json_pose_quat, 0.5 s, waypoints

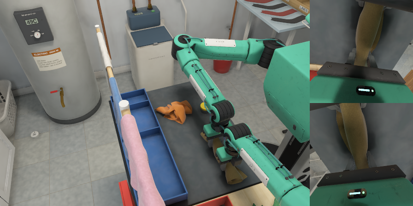R 436 -21 18, 0 -2 -100, 100 -1 0, 32. L 439 100 22, 0 -1 -100, -100 1 0, 32. Base. Camera 831 517 923, -17 -68 -71, -95 29 -5
{"right": {"position": [0.436, -0.021, 0.018], "rotation": [0.006, 0.710, 0.704, -0.005], "gripper": 0.032}, "left": {"position": [0.439, 0.100, 0.022], "rotation": [0.002, 0.702, -0.712, 0.002], "gripper": 0.032}, "base": [0.000, 0.000, 0.000]}

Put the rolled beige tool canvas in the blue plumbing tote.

{"right": {"position": [0.447, -0.027, 0.053], "rotation": [0.008, 0.707, 0.707, 0.004], "gripper": 0.019}, "left": {"position": [0.449, 0.093, 0.054], "rotation": [-0.005, 0.702, -0.712, 0.008], "gripper": 0.018}}
